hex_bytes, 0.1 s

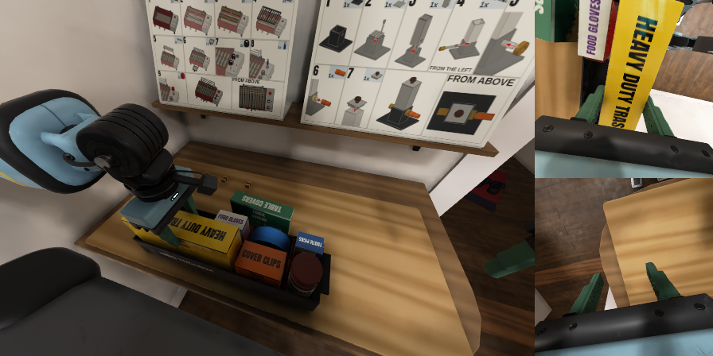R 378 281 86, -1 100 0, -96 -1 29, 66. L -174 330 195, 0 100 1, -29 1 -96, 56. Base. Camera 478, 0 70 72, 100 0 0

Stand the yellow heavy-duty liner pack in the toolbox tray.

8008008008008008006597FB801897800800800953800800800
